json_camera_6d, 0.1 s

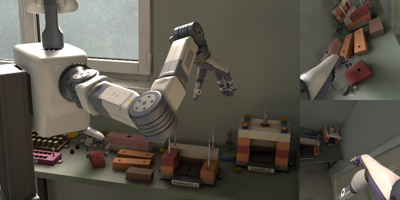R 192 -18 1415, -1 95 30, 85 -15 50, 96, tips 15 -12 123, 21 106 124, 4 106 125, -13 107 122, -28 104 102. L -244 250 2058, 0 95 30, -96 9 -28, 67, tips 15 -6 124, 24 -88 126, 6 -88 125, -10 -40 66, -21 -40 59. Base. Camera 896, 0 -95 -30
{"right": {"position": [0.192, -0.018, 1.415], "rotation": [-0.526, -0.257, 0.811, 0.851, -0.152, 0.503], "gripper": 0.096, "thumb": [0.015, -0.012, 0.123], "index": [0.021, 0.106, 0.124], "middle": [0.004, 0.106, 0.125], "ring": [-0.013, 0.107, 0.122], "little": [-0.028, 0.104, 0.102]}, "left": {"position": [-0.244, 0.250, 2.058], "rotation": [0.293, 0.288, -0.911, -0.956, 0.086, -0.281], "gripper": 0.067, "thumb": [0.015, -0.006, 0.124], "index": [0.024, -0.088, 0.126], "middle": [0.006, -0.088, 0.125], "ring": [-0.010, -0.040, 0.066], "little": [-0.021, -0.040, 0.059]}, "base": [0.000, 0.000, 0.000]}

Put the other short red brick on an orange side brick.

{"right": {"position": [0.192, -0.018, 1.415], "rotation": [-0.526, -0.257, 0.811, 0.850, -0.152, 0.504], "gripper": 0.096, "thumb": [0.015, -0.012, 0.123], "index": [0.021, 0.106, 0.124], "middle": [0.004, 0.106, 0.125], "ring": [-0.013, 0.107, 0.122], "little": [-0.028, 0.104, 0.102]}, "left": {"position": [-0.245, 0.258, 2.059], "rotation": [0.294, 0.288, -0.911, -0.956, 0.085, -0.282], "gripper": 0.066, "thumb": [0.015, -0.006, 0.124], "index": [0.024, -0.087, 0.126], "middle": [0.006, -0.087, 0.125], "ring": [-0.010, -0.040, 0.066], "little": [-0.021, -0.040, 0.060]}, "base": [0.000, 0.000, 0.000]}
